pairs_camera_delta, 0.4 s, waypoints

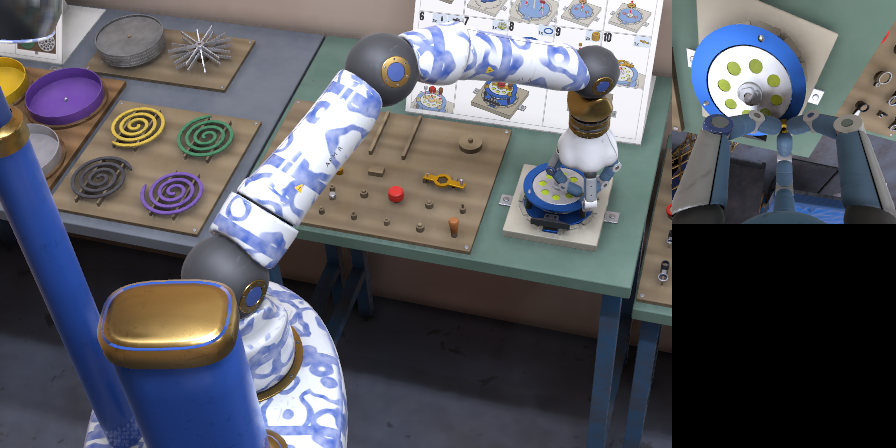R 391 -42 1758, 11 69 72, 85 31 -43, 8, tips 0 -12 132, 10 6 132, -10 7 132. Base. Camera 1317, -10 -69 -71

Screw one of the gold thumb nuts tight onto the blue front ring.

position x=+0 y=+1 z=+1 rotation rx=+6.0 ry=+38.1 rz=+39.2 grip=-8 thumb thumb_x=+0 thumb_y=+2 thumb_z=-1 index index_x=-5 index_y=-1 index_z=-3 middle middle_x=+4 middle_y=-4 middle_z=-3 | base forward=+0 left=+0 turn_left=+0.0
